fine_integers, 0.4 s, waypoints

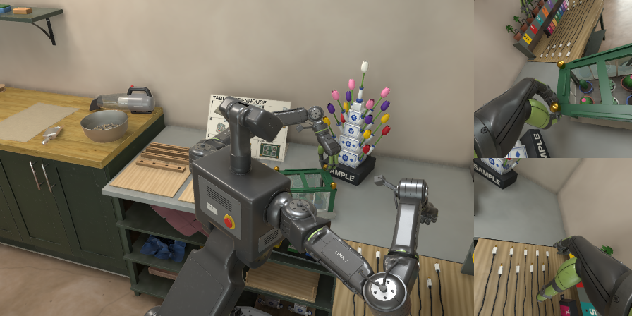R 334 -419 254, 0 0 -100, 100 0 0, 96, tips 15 -12 123, 21 106 124, 4 106 125, -13 107 122, -28 104 102. L 538 36 165, 0 0 -100, 14 99 0, 17, tips 16 -31 124, 23 -63 125, 6 -63 125, -10 -42 59, -22 -40 53. Base. Camera -652 -740 1065, 57 63 -53, 74 -67 -1
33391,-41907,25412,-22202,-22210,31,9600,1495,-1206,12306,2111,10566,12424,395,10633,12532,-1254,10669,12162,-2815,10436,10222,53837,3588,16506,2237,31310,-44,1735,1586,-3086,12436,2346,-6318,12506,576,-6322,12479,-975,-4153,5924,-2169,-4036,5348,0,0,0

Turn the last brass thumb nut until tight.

33340,-41942,25384,-22201,-22206,24,9600,1492,-1200,12307,2112,10562,12425,393,10631,12533,-1256,10666,12164,-2816,10434,10224,53791,3546,16578,7165,30589,-47,244,1495,-3613,12302,2291,-6035,12426,586,-6144,12397,-989,-4100,5991,-2112,-4051,5413,5,-3,1
